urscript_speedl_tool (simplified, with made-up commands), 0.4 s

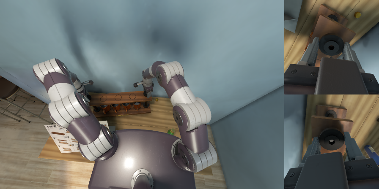R 40 710 471, 1 100 0, 39 0 -92, 57. L -435 705 426, 0 100 1, -38 -1 92, 57. Base. Camera 970, 0 84 54, 100 0 0

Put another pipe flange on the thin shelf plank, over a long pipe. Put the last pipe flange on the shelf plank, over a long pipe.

right: speedl(in_tool([-0.001, -0.003, 0.016, 0.00, 0.00, 0.00]), a=5)
right: rq_move(134)
left: speedl(in_tool([0.000, 0.000, 0.000, 0.00, 0.00, 0.00]), a=5)
left: rq_move(133)
set_base([0.000, 0.000, 0.000])
